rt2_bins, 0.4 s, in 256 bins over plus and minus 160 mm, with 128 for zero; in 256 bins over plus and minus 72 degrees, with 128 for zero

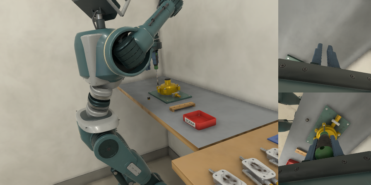R 374 131 214, 2 -1 -100, 77 64 0, 32. L 463 401 131, 0 0 -100, 96 27 0, 15. Base. Camera -234 -866 380, 41 87 -29, 88 -45 -11

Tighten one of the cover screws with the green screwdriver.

0 128 128 128 128 129 208 255 128 128 128 128 128 128 221 128 128 128
